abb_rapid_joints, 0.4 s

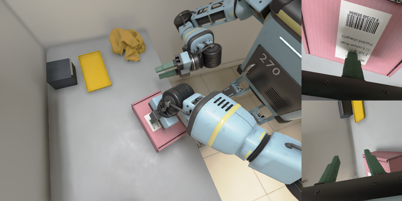R joints 59 43 -61 141 -17 -100 -24, 478 -214 170, 92 -20 -34, -36 -4 -93, 56. L joints 121 -1 -114 74 89 -61 86, 570 -56 92, 27 -7 -96, -14 98 -11, 0. Torso joints 429. Base. Camera 671 80 646, -20 -37 -91, -92 39 5
T_ROB_R: MoveAbsJ [59.0,43.1,-61.1,140.8,-17.4,-99.9,-23.8], vmax, fine, tool0;
T_ROB_R: g_MoveTo 55.8;
T_ROB_L: MoveAbsJ [121.5,-0.7,-113.9,73.8,89.0,-61.2,85.5], vmax, fine, tool0;
T_ROB_L: g_MoveTo 0.0;
Set_torso [429.0];
Set_base [0.0,0.0,0.0];

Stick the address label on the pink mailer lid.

T_ROB_R: MoveAbsJ [60.5,51.9,-54.3,142.8,-4.1,-96.8,-24.1], vmax, fine, tool0;
T_ROB_R: g_MoveTo 59.7;
T_ROB_L: MoveAbsJ [122.9,0.4,-114.1,81.5,86.6,-61.5,92.5], vmax, fine, tool0;
Set_base [0.1,0.0,0.0];
